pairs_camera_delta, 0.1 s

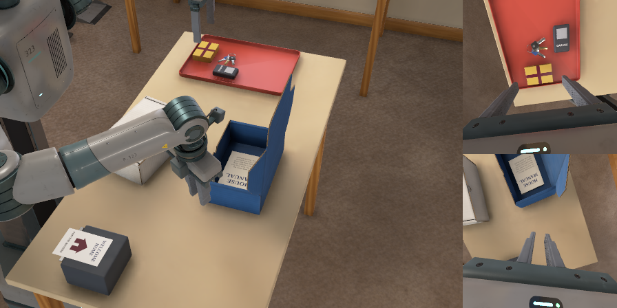R -70 89 1231, 6 59 81, 67 58 -47, 24. L -91 -417 1857, 1 72 70, -33 66 -67, 113. Base. Camera 1106, -1 -71 -70

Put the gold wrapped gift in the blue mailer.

R: position x=+0 y=+0 z=+0 | L: position x=+1 y=+18 z=+20 rotation rx=+0.0 ry=+0.1 rz=+0.1 | base forward=+0 left=+0 turn_left=+0.0
